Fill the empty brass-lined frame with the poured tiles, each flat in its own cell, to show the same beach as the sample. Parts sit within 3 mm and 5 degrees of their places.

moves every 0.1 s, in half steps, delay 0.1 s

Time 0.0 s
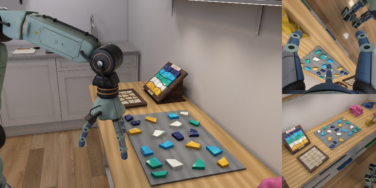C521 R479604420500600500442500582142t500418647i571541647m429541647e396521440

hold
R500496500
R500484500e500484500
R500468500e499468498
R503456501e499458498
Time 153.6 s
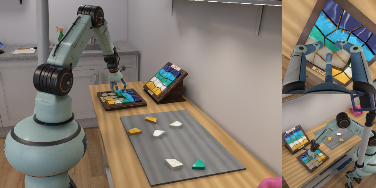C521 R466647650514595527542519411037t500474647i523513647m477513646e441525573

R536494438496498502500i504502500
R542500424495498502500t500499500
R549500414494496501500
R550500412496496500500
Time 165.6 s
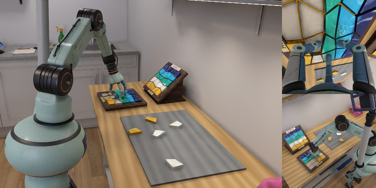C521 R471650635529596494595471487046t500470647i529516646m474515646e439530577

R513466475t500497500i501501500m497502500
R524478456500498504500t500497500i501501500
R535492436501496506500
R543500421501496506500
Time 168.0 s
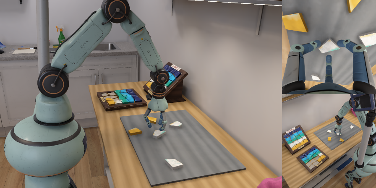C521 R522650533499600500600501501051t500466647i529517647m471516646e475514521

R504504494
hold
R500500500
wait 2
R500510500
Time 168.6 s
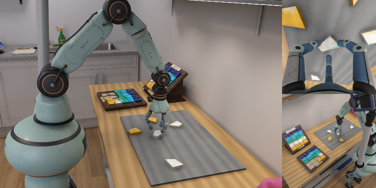C521 R523651531499600500600501501051t500466647i529517647m471516646e477515520

R501520502
R501524502
R501522502t500505500i496498500m504498501
R500516500
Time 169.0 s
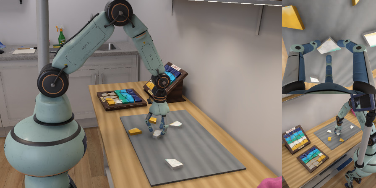C521 R524654531499600500600501501051t500466647i529517647m471516646e479517521

R500508500t500505500i496498500m504498500
R500504500t500505500i496498500m505497500
Ri496498500
Rt500502499i497499499m503498499
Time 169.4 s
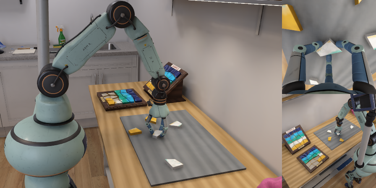C521 R524656532499600500600501501041t500472647i525514647m475514647e480519521

Rt500505497i494496497m508496496
Rt500507497i493496497m509495496
R500492500t500505498i494497498m507496497
R500478500t500506499
R496468506500498500500t500506498i493497497m508495497
R488464517498496501500
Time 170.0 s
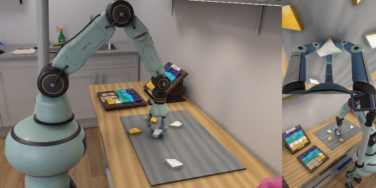C521 R524654532499600500600501501039t500473646i524514646m476514646e479518521

R478464534497492499500t500505498i495497498m507495497
R467468554495486498500i494496498
R456474573493482499500m508495497
R447480586493480499500t500506498
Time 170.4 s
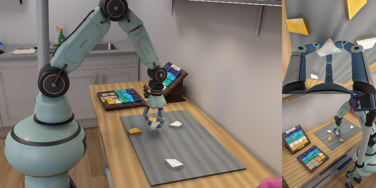C521 R519647539500600497600500508039t500473646i524514646m476514646e472512524

R443486592493478499500i493497498
R441494593493476499500
R443500592494478501500
R443500592494478501500
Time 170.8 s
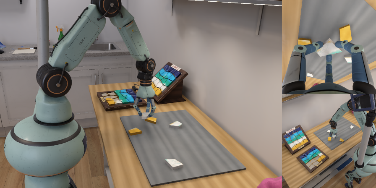C521 R507644558503600491597499525039t500473646i524514646m476514646e464510535

R443500592492476501500
R442500594492476501500
R442502594492478501500
R443502592492478501500
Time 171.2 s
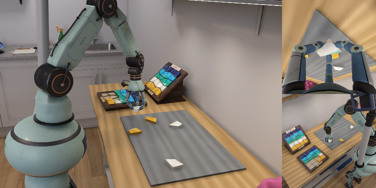C521 R495644579504599485591502541039t500473646i524514646m476514646e458512547

R445500591492478501500
R445500591492478501500
R443500592492478501500
R441500593493478503500
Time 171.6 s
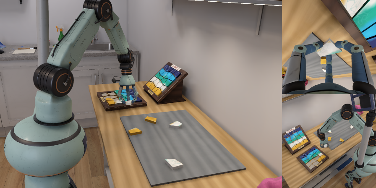C521 R483644599507598479583506556039t500473646i524514646m476514646e451518560

R441500593493476503500
R445500591493478503500
R447500586493480503500
R453502576493482503500m507494497
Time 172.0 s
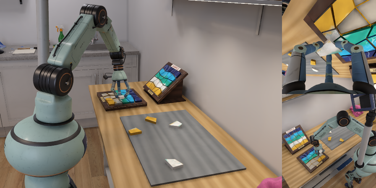C521 R470644620509596474572512569039t500473646i524514646m476514646e444526573

R463504559495486502500
R474510540496490502500
R485510524498494501500
R492506512500496500500
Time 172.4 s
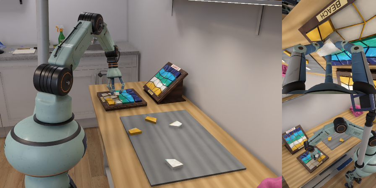C521 R462645633510595470564517575039t500473646i523514646m475514646e439536581

hold
R500500500
hold
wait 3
R501508502499498503500
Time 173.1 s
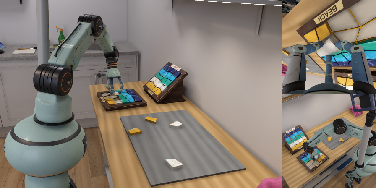C521 R461645634511595471562517576039t500473646i523514646m475514646e438537582

R501516502497498503500
R503524501
R503526501
R500520500
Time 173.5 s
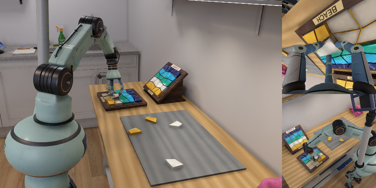C521 R461648635509595469561519577039t500473646i523514646m475514646e439540584

R500514500t500504499i496497499m506496498
Rt500502500i499499500m502499500
Rt500499500i501501500m499501500
R500500500t500497500i502502500m497502500
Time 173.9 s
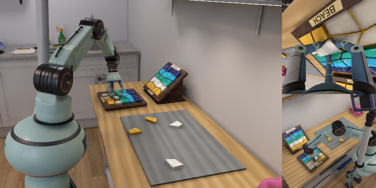C521 R461652635509595469561519577040t500472647i524514646m475514647e439542584

Rt500496500i504503500m496502500
hold
Rt500497500
hold
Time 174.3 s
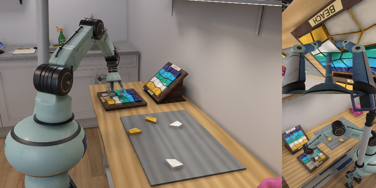C521 R461652635509595470561519577048t500469647i527516646m471516647e439542584

Ri501500500m500501500
Rt500499500
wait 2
R500486500
R502470499
R508464490502504499500
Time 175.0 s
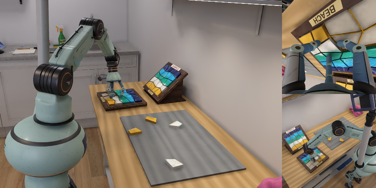C521 R461651635509595470561519577051t500466647i529517646m471517647e439541584

R521468479504510498500t500498500i502501500m498501500
R541480464505518496500
R555492451506526495500i502501500
R569498438508532494500
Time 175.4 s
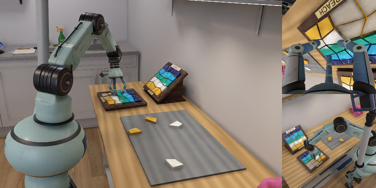C521 R466644630509595471567515572054t500465647i530517646m470518647e442534579

R576500430510536493500
R581500426512538492500
R580500429510538493500
R580500429510538493500
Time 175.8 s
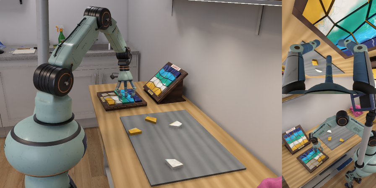C521 R482644616507597477585507553055t500464647i531518646m469518647e451527569

R580500429511538495500
R581500426509540496500
R582500428509540496500
R582500428509538496500
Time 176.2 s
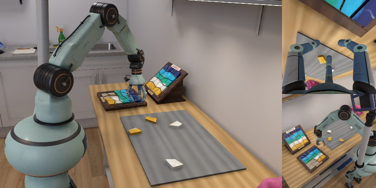C521 R500644600504598483597500525055t500464647i531518646m469518647e460522559

R579498427509538496500
R579498427509540496500
R580500429508538499500
R582502428508538499500
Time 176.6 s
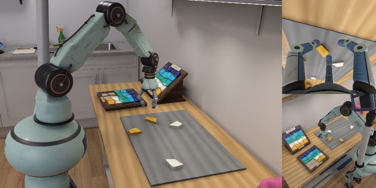C521 R517644583503599489600497495055t500464647i531518646m469518647e469521548

R580502429508540499500
R579506427508540499500
R578512430509538500500
R570518437507534501500
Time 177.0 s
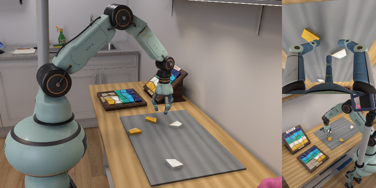C521 R534645568501600495594498466055t500464647i531518646m469518647e478524538

R559522447504528500500
R544522462504522498500
R529516476504514498500
R516510486502506499500
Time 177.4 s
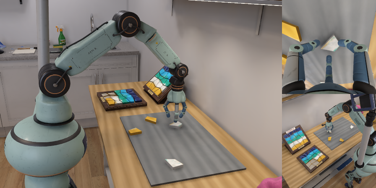C521 R547649556499600500584501446055t500464647i531518646m469518647e486530532

R506504495500504500500
R501502497
hold
R500500500
